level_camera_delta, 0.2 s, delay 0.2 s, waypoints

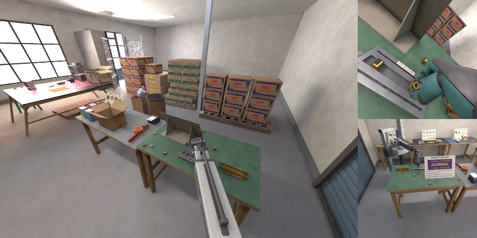R 157 733 665, -5 100 -8, 53 10 84, 4, tips 16 29 122, 16 64 122, 7 33 70, -8 29 65, -17 31 57. Base. Camera 786, 0 51 86, 100 0 0

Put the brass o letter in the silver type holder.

R501509502501499500496t502517494i502487497m500500500r500500499l501500502 B500500500
